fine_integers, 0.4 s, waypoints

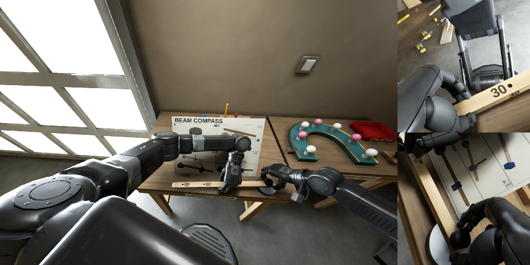R 425 -158 56, 0 -1 -100, 50 86 -1, 39, tips 15 20 125, 24 73 125, 6 74 125, -10 41 64, -22 40 58. L 330 41 38, -13 25 -96, 91 42 -1, 18, tips 15 -30 124, 23 -63 125, 7 -63 125, -10 -43 56, -22 -42 51. Base. Head 25 47. Camera 65 32 657, 62 29 -73, 42 -91 0
42489,-15765,5616,8170,30305,-230,3905,1508,1952,12470,2381,7325,12528,602,7389,12532,-1013,4089,6423,-2194,3963,5798,33031,4103,3789,-15639,-24320,-2040,1834,1501,-2961,12407,2277,-6306,12460,723,-6283,12513,-1024,-4290,5620,-2217,-4200,5116,0,0,0,4359,8213

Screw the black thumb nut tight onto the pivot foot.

42557,-15767,5813,-1298,31386,-86,3898,1497,1945,12470,2381,7331,12526,601,7432,12535,-1012,3975,6584,-2164,3956,5825,33017,4120,3812,-15635,-24308,-2050,378,1695,-5358,11524,2121,-5025,11976,644,-5294,12119,-1056,-4236,5586,-2179,-4205,5116,-1,-3,-3,4357,8213
